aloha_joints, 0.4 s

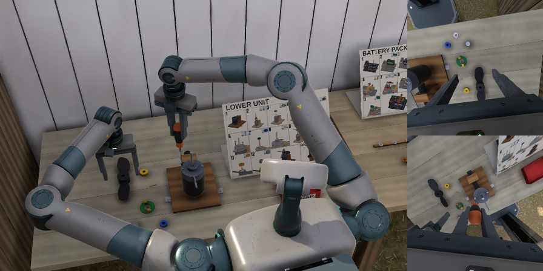R joints 134 -12 -120 66 -35 80 102, 570 163 1182, 0 0 -100, -67 -74 0, 29. L joints 102 58 -93 102 -82 96 -141, 590 376 1028, 0 0 -100, 9 100 0, 99. Torso joints 685. Camera -557 356 2287, 69 -17 -70, -27 -96 -3
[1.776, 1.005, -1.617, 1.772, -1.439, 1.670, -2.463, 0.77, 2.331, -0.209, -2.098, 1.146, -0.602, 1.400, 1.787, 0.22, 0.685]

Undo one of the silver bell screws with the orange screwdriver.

[1.777, 1.003, -1.616, 1.774, -1.438, 1.671, -2.458, 0.77, 2.335, -0.205, -2.100, 1.155, -0.601, 1.397, 1.796, 0.00, 0.685]
